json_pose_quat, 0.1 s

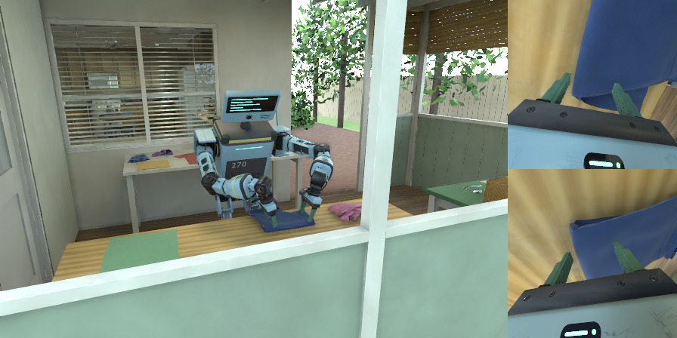R 587 -44 854, -13 26 -96, -99 -1 13, 77. L 598 145 854, -12 -26 -96, -99 -2 13, 77. Base. Camera 2007 -662 1547, -90 34 -26, 35 94 -2
{"right": {"position": [0.587, -0.044, 0.854], "rotation": [0.045, -0.698, 0.701, 0.137], "gripper": 0.077}, "left": {"position": [0.598, 0.145, 0.854], "rotation": [0.136, 0.711, -0.688, 0.046], "gripper": 0.077}, "base": [0.000, 0.000, 0.000]}

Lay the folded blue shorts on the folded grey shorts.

{"right": {"position": [0.590, -0.044, 0.842], "rotation": [0.043, -0.697, 0.701, 0.141]}, "left": {"position": [0.600, 0.141, 0.843], "rotation": [0.140, 0.711, -0.688, 0.045]}}
